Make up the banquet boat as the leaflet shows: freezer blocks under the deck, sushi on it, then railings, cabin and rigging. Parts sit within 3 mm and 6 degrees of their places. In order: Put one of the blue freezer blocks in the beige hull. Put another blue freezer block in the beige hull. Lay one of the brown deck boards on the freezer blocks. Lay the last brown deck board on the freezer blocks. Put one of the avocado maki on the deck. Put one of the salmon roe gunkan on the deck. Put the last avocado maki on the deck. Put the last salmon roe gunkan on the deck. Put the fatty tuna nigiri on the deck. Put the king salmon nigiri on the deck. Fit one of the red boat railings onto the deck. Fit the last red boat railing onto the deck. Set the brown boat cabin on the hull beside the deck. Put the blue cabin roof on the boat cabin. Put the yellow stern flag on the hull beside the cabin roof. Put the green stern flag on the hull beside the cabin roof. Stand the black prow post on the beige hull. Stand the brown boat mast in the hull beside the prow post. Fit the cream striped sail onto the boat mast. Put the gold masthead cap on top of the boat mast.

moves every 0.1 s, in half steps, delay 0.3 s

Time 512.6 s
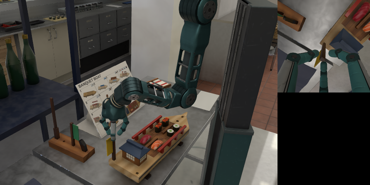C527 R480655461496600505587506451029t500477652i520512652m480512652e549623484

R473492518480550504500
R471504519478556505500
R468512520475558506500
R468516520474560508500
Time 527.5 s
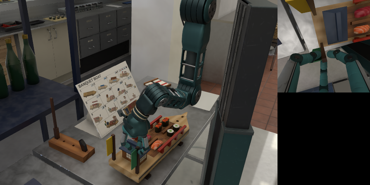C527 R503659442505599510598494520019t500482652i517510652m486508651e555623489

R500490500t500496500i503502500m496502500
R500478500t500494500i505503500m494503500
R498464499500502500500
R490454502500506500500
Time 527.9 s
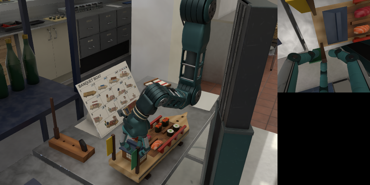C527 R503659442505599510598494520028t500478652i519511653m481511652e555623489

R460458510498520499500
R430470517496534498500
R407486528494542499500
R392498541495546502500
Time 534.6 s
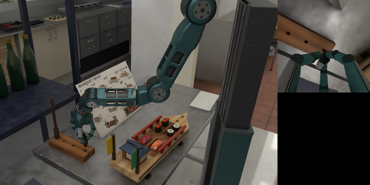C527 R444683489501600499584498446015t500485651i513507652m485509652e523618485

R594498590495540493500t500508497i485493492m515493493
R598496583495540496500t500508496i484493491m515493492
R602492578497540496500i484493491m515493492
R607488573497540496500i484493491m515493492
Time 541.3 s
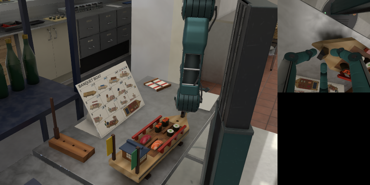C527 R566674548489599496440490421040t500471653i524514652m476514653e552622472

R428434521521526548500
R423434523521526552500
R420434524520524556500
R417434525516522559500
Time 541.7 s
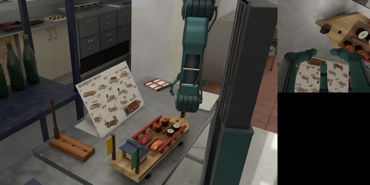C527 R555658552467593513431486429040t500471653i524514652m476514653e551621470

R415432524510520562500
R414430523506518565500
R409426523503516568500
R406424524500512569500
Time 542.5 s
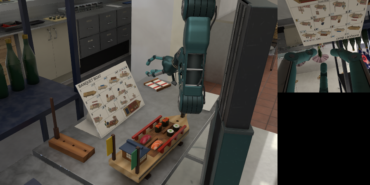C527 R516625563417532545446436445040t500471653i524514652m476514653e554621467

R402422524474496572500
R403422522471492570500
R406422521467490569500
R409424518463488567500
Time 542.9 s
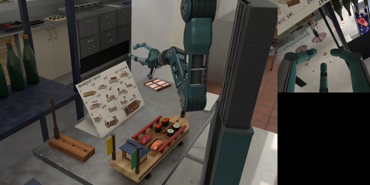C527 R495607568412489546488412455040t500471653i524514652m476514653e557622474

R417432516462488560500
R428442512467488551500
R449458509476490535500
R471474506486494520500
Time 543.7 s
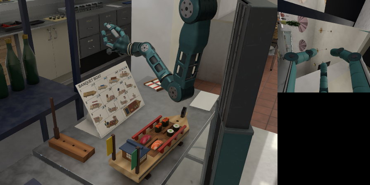C527 R464579575434446553563422498040t500471653i524514652m476514653e548623495

B499500501
B495500509
B487500524
B478499542
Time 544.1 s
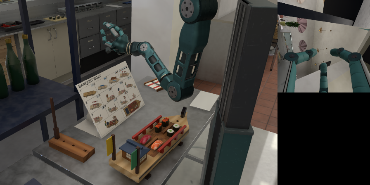C527 R463578575435445552564423500040t500471653i524514652m476514653e548623496

R507496495500500500500 B470498556
B465498565
R507498497 B463498567
B463498567
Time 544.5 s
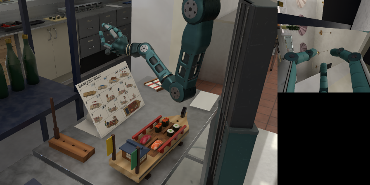C527 R461579568431446548564423504040t500471653i524514652m476514653e552623494

B466498562
B472498552
B480499537
R496502501 B489499519
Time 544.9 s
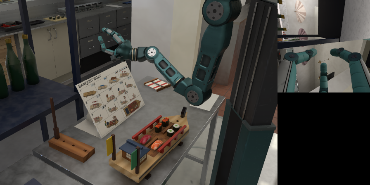C527 R465578543423446534562423516040t500471653i524514652m476514653e567623489

B496500510
R493502501 B500500518
B501500536
R499500498 B500500550
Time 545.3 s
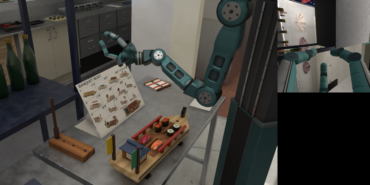C527 R468578529420446524559423524040t500471653i524514652m476514653e576623487

B500500555
R505498496 B500500552
B500500539
B500500520
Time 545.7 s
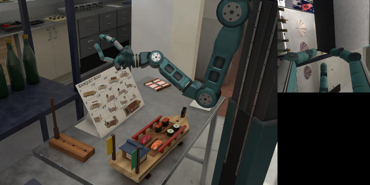C527 R463579516418446517557423529040t500471653i524514652m476514653e575623484

R498502504
R499500505
hold
hold
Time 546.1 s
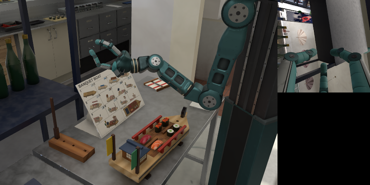C527 R462578498416446507553423535040t500471653i524514652m476514653e576623481

hold
hold
hold
hold
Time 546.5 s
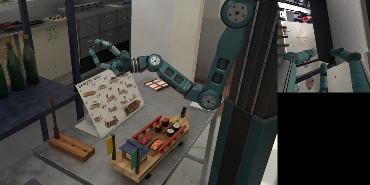C527 R461578499416446507553423536040t500471653i524514652m476514653e576623481

R500504500
R500512500e500514500
R502524499e500528500
R500536500e500538500
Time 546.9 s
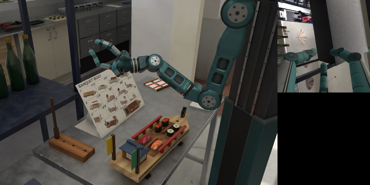C527 R461578499416446507553423535040t500471653i524514652m476514653e576623481

R500546500e502540499
R498554501e503542498
R500548500e502542499
R500540500e500542500
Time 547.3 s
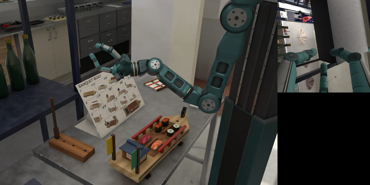C527 R462584499416446507553423535040t500471653i524514652m476514653e576628481

R500538500e500542500
R500540500e500542500
R500542500e500542500
R500542500e500542500
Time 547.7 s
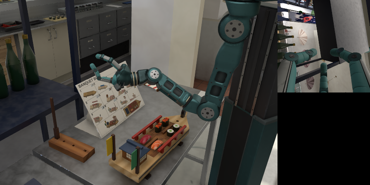C527 R461594499416446507553423535040t500471653i524514652m476514653e577637481

R500542500e500542500
R500540500e500542500
R500542500e500542500
R500540500e500542500
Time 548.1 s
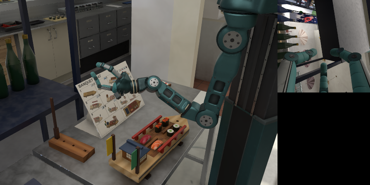C527 R461603499416446507553423535040t500471653i524514652m476514653e576646481

R500542500e500542500
R500540500e500542500
R500542500e500542500
R500536500e498542501
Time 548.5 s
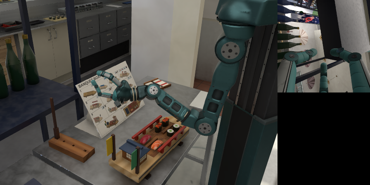C527 R461613499416446507553423535040t500471653i524514652m476514653e576655481

R500526500e497540502
R500514500e497524502
hold
hold
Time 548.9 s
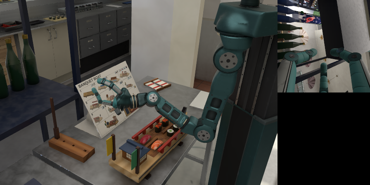C527 R461622499416446507553423535040t500471653i524514652m476514653e576664481

R495508499493500500500t500502500i499499500m502499500
R484516496483500498500t500504499i496498499m505497499
R468526493466498497500t500502500i499499500m501499500
R454538490451498496500
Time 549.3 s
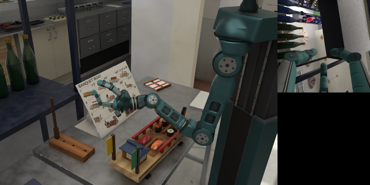C527 R461623499416446507553423535040t500471653i524514652m476514653e576667481

R442548488440498496500
R433554488431500497500
R428560489427500494500
R426562488428500491500
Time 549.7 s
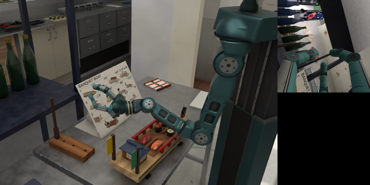C527 R455629499415450519551433553035t500474653i522513652m478513652e573667481

R419566492429502490500
R415566497433504488500
R419562508445502486500
R429552518461500486500
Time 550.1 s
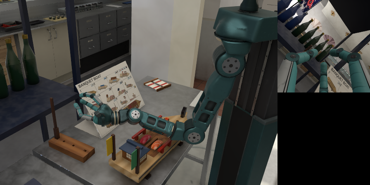C527 R439642497414470541550468581036t500474653i523513652m477513653e562665480

R452530521478500490500
R474510515
R490502506
hold
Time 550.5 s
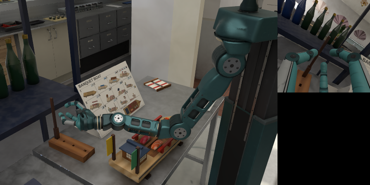C527 R422656498414497550550498586036t500474653i523513652m477513653e547659480

hold
hold
R489498509
R479498515
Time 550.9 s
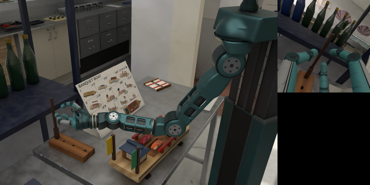C527 R418657500413500550550500587036t500474653i523513652m477513653e543656481

R471498522
R468500524
R468500521
R471500517502500499500
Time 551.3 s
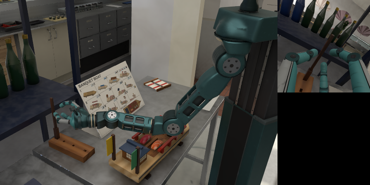C527 R416657502413500550550500587036t500474653i523513652m477513653e541655482

R477500511
R482500506
R488500503
R491500501
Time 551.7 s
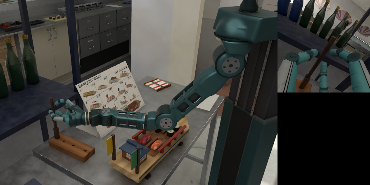C527 R409657506413500550550500587036t500474653i523513652m477513653e533650484

hold
hold
hold
hold
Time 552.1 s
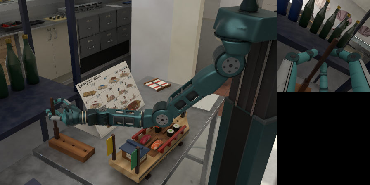C527 R406657507413500550550499586036t500474653i523513652m477513653e530647485

Rt500510500
Rt500509501
Rt500510501
Rt500513498
Rt500513497
hold
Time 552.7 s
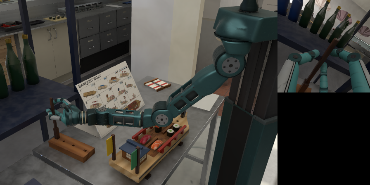C527 R406657507413500550550499587031t500480653i523513652m477513653e530647485

Rt500511496
Rt500514493i499500500m501500500
Rt500518491
Rt500519489i498499500
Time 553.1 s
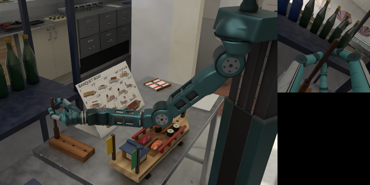C527 R406657507413500550550499587026t500490653i523513652m477513653e530647485

Rt500521487i497499499m502499499
Rt500521485
hold
R500494500
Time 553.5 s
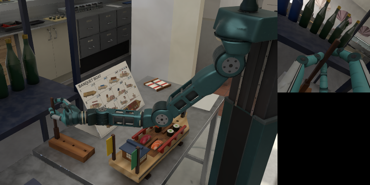C527 R406657507413500550550500587025t500493652i524514653m476514653e530647485

R500488500
R500474500
R500462500t500504498
R508452502t500506498
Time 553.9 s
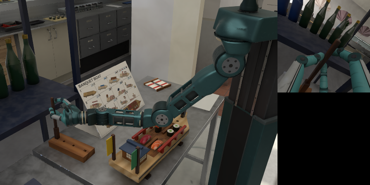C527 R406656507413500550550500587025t500493651i524514653m476514653e530647485

R519450505t500508497
R535456512501504497500t500511496
R551464516500506493500t500512495i499499500m505498499
R568474518500512488500t500506497i499499500m503499499
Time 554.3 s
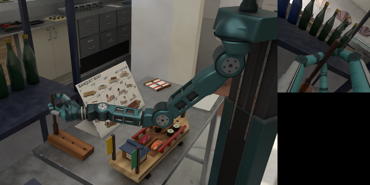C527 R407650507413500550550499587026t500492652i524514652m476514653e531648485

R586478519501518486500t500502498
R600480520502526483500t500496499
R610484521503532482500t500492501
R618484524503538485500t500490502
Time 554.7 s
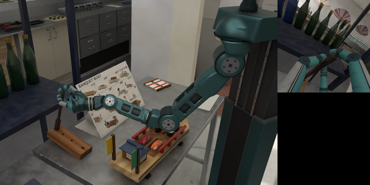C527 R417641510416504554554496584019t500500650i522513652m476514653e539653485

R621484524504544486500t500491503
R621484524504544486500t500497502
R623486523505544488500t500506500
R622490522507544491500t500508498
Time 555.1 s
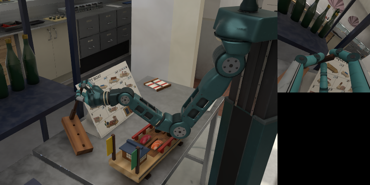C527 R441637516431512571570487570023t500492651i522513652m478513652e550660481

R616490520506544494500
R573494513504528495500
R523498503
Rt500501500
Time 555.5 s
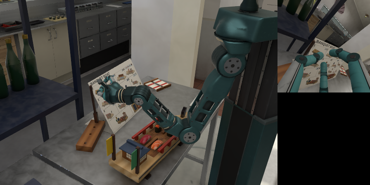C527 R468633522458514590587479544022t500492652i521512652m478513652e559664478

R498500501500500500500t500495501i495497500m505497501
R500498493502498496500t500481502i499500500m501500501
R501494481507494491500t500478501i505503500m495503500
R496486461514486485500t500478501i512507500m489507500
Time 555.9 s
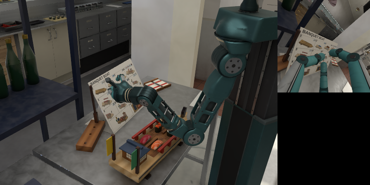C527 R478632524469513594592477533020t500495651i521512652m478513652e562665477

R493480437523480475500t500479500i515509500m485509500
R493472416532472467500t500479500i517510500m484509500
R492466403538466462500t500480500i517510500m483510500
R491464398541462462500t500481500i517510500m483510500
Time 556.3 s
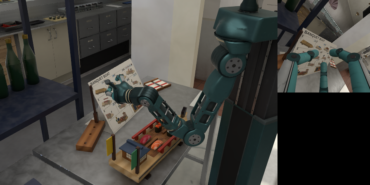C527 R478631519465510593588470536038t500474652i524514652m476514652e562665476

R492462396544460465500t500482500i517510500m483510500
R493462393546458468500t500482500i516509500m484510500
R492462391547456470500t500484500i514508500m486508500
R492460391549454473500
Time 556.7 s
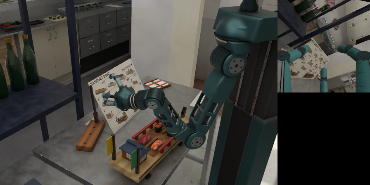C527 R476624499444498583566438543084t500449652i544525653m457525653e561664470

R494458390551454477500
R495458389553452480500
R494456387554452482500
R497460395550456487500
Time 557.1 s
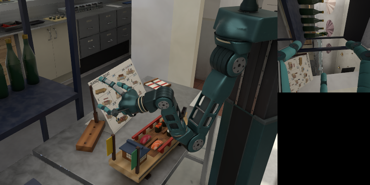C527 R473615474419488557536412532125t500429653i561535653m439535653e558662463

R499466408545460490500
R499474431534470494500
R500482456521480497500
R500492479511490498500
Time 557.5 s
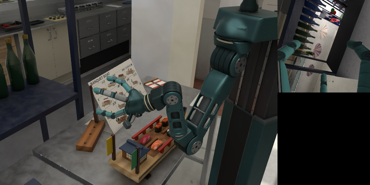C527 R472606449403484520517401503128t500428653i562536653m438536653e553658454

R500496493504496500500
hold
hold
hold
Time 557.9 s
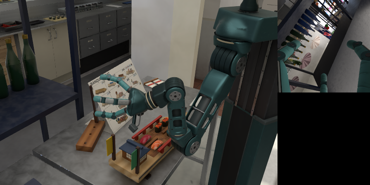C527 R472602438401486501514402488128t500428653i562536653m438536653e550655449

R498494501e501494502
R498478501e500480500
R501462502e499464498
R501454502e498456497
R500450500e495454496
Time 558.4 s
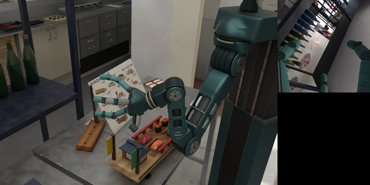C527 R472601438401486500514402487128t500428653i562536653m438536653e549654449

R500454500e498456497
R500466500e506464503
R500482500e511478507
Re506494503
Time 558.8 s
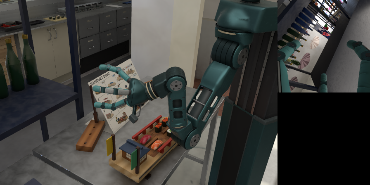C527 R472592438401486500514402487128t500428653i562536653m438536653e548645448

hold
hold
hold
hold
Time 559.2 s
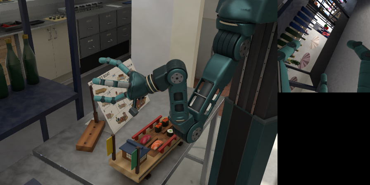C527 R472587438401486501514402487128t500428653i562536653m438536653e550640449

B500500497
B500500489
B500500479
B500500469
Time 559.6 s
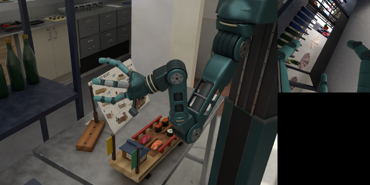C527 R472587438401486501514402487128t500428653i562536653m438536653e549640449

R499500503 B500500460
B500500452
R500500503 B500500444
B500500438
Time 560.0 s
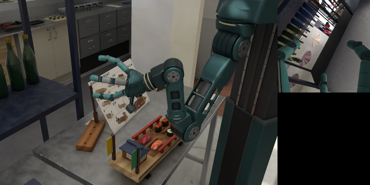C527 R470587445401486506513402486128t500428653i562536653m438536653e547640452

B500500432
B500500427
B500500423
R500500503500502500500 B500500420
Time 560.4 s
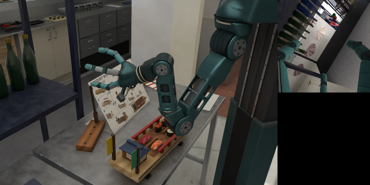C527 R465587468404486522511402484128t500428653i562536653m438536653e543640462

B500500419
R500498500 B500500419
B500500421
B500500423
